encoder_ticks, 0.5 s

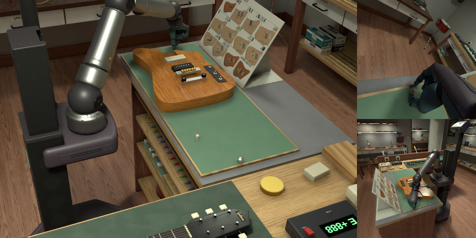R joints -41 43 -7 70 23 33 -29, 574 429 885, 0 -1 -100, 64 77 -1, 16, tips 15 25 124, 15 69 126, 7 43 74, -10 40 66, -22 39 60. Torso joints 558. Base. Camera -184 -1321 1831, 33 74 -58, 92 -39 2
1587,2537,1967,2845,2314,2423,1716,16,15,25,124,15,69,126,7,43,74,-10,40,66,-22,39,60,558,0,0,2048

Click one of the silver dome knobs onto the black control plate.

1590,2535,1968,2847,2314,2423,1713,14,15,27,124,15,65,125,7,43,73,-10,41,66,-21,39,59,558,0,0,2048
